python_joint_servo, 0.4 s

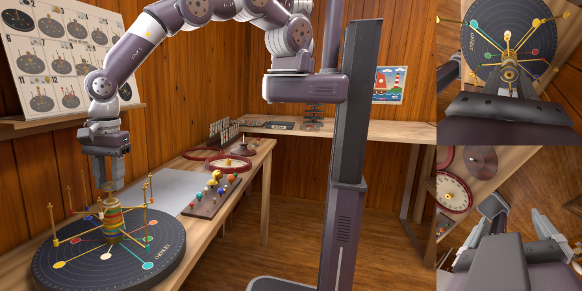R joints 66 10 39 114 0 17 -37, 177 -446 298, 0 0 -100, -47 -88 0, 94. L joints 47 60 31 46 0 43 -129, 408 562 184, 1 1 -100, 99 13 1, 36. Torso joints 933. Base. Camera -37 1040 426, 33 -91 -24, -94 -34 0
right.servo_j([1.147, 0.175, 0.685, 1.987, 0.000, 0.296, -0.654])
right.gripper.move(0.094)
left.servo_j([0.820, 1.040, 0.538, 0.806, 0.000, 0.745, -2.259])
left.gripper.move(0.036)
torso.move(0.933)
base.move(0.000, 0.000, 0.000)

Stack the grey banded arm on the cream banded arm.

left.servo_j([0.818, 1.097, 0.528, 0.774, 0.001, 0.727, -2.258])
left.gripper.move(0.026)
